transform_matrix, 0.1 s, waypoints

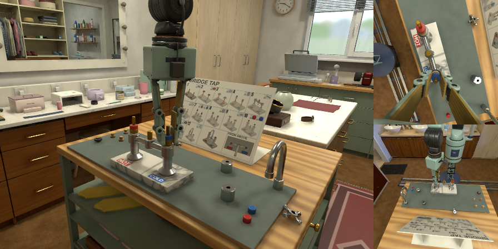R 805 -236 1017, -1 0 -100, 91 -42 -1, 25. Camera 323 -681 1257, 75 59 -30, 63 -78 4
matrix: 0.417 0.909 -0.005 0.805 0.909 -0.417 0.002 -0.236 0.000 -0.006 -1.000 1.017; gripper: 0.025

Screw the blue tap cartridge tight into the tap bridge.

matrix: 0.598 0.801 -0.005 0.805 0.801 -0.598 0.003 -0.236 0.000 -0.006 -1.000 1.017; gripper: 0.016
